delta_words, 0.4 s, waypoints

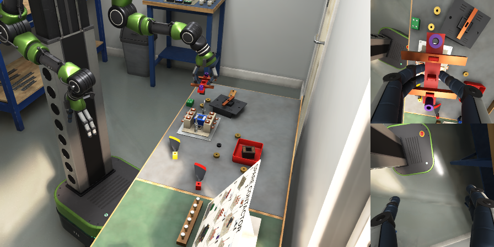R -408 844 1146, 2 100 -4, 77 -4 -64, 126, tips 0 -75 146, 12 74 147, -12 74 147. L 100 772 1393, -2 100 2, 97 3 -23, 23, tips 0 20 145, 12 -20 147, -12 -20 147. Base. Camera 1732, 1 58 81, 100 -2 0

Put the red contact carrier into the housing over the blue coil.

R right 0 tipaway 0i500500500m500500500 L left 10 down 74 near 45 tipnear 1 cw 6 close 15t500484494i500512496m500513495 B500500500
